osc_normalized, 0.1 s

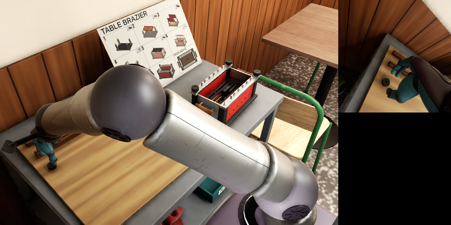R 629 219 67, 0 -1 -100, 100 -8 0, 38, tips 15 20 124, 24 73 125, 6 73 125, -10 40 66, -21 39 60. Base. Camera -30 397 738, 53 -54 -65, -71 -70 0

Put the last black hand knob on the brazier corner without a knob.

[0.000, 0.000, 0.000, 0.000, 0.000, 0.000, 0.20, 0.000, 0.000, 0.000, 0.000, 0.000, 0.000, 0.000, 0.000, 0.000, 0.000, 0.000, 0.000, 0.000, 0.000, 0.000, 0.000, 0.000, 0.000]
